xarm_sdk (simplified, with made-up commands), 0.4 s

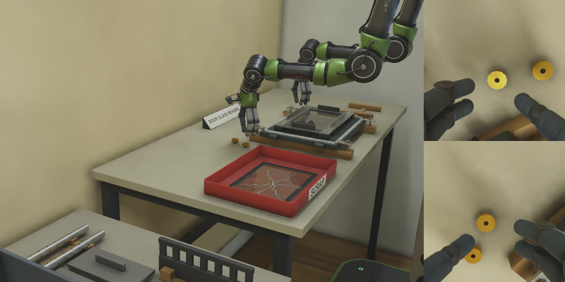R 529 -259 70, -6 5 -100, -77 63 8, 39, tips 0 -28 145, 12 28 147, -12 27 147. L 528 253 66, -6 5 -100, 77 -64 -8, 39, tips 0 29 146, 12 -27 147, -12 -28 147. Base. Camera -204 1729 578, 48 -81 -32, -86 -52 2
right.set_servo_cartesian([529.2, -258.8, 69.9, 175.3, 0.0, -129.1])
right.set_gripper_position(260)
right.move_thumb(0.0, -28.2, 145.5)
right.move_index(11.5, 27.5, 146.7)
right.move_middle(-11.5, 27.2, 146.7)
left.set_servo_cartesian([528.3, 253.3, 65.7, -175.6, 0.1, 50.3])
left.set_gripper_position(264)
left.move_thumb(0.0, 28.7, 145.8)
left.move_index(11.5, -27.5, 146.7)
left.move_middle(-11.5, -27.8, 146.9)
base.move(0.0, 0.0, 0.0)

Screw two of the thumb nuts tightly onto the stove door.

right.set_servo_cartesian([530.2, -262.7, 64.9, 175.6, 0.2, -129.7])
right.set_gripper_position(261)
right.move_thumb(0.0, -27.9, 145.8)
right.move_index(11.5, 27.8, 146.6)
right.move_middle(-11.5, 26.9, 146.6)
left.set_servo_cartesian([528.1, 253.6, 65.8, -175.6, 0.1, 50.3])
left.set_gripper_position(263)
left.move_thumb(0.0, 28.7, 145.7)
left.move_index(11.5, -27.6, 146.7)
left.move_middle(-11.5, -27.9, 146.9)
base.move(-0.1, 0.1, 0.0)
